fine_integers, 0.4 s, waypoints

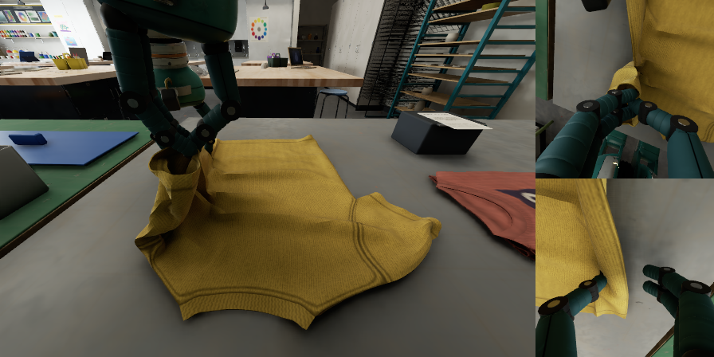R 536 158 38, 10 3 -99, -34 94 0, 45, tips 0 -32 146, 12 31 147, -12 31 147. L 365 90 125, -2 21 -98, 23 -95 -21, 0, tips 0 13 142, 12 7 143, -12 9 142. Base. Head 0 35. Camera 193 0 198, 82 0 -57, 0 -100 0
53608,15831,3757,-5170,29920,225,4541,0,-3160,14563,1151,3069,14655,-1152,3113,14673,36534,9004,12518,-29090,-3408,-135,0,0,1293,14201,1151,686,14329,-1152,924,14184,0,0,0,7,6106

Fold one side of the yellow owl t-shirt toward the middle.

53924,15589,2788,-5178,29917,225,4548,0,-3161,14559,1152,3089,14697,-1151,3127,14669,36366,8770,12457,-28878,-3364,-1800,0,0,-446,13304,1152,2061,13417,-1152,1940,13495,5,-10,0,15,6110
